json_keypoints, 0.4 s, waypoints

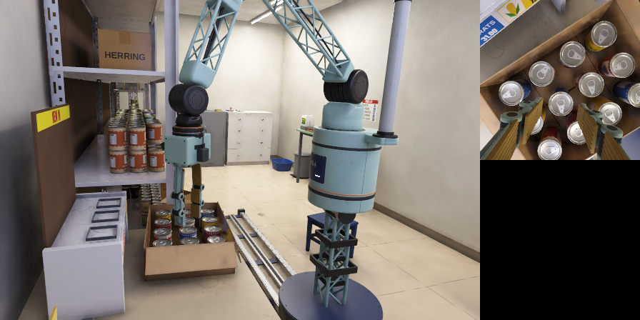R 738 299 878, 0 -1 -100, -70 -71 1, 66. Base. Camera 869 1215 1244, -29 -93 -21, -96 29 4
{"arm": {"points": [738.7, 299.8, 997.7, 768.4, 329.8, 877.5, 708.2, 268.5, 878.0]}, "base": [0.0, 0.0, 0.000]}

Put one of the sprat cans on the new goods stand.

{"arm": {"points": [738.5, 297.4, 954.6, 768.3, 327.5, 834.3, 708.1, 266.1, 834.8]}, "base": [0.1, -0.2, 0.000]}
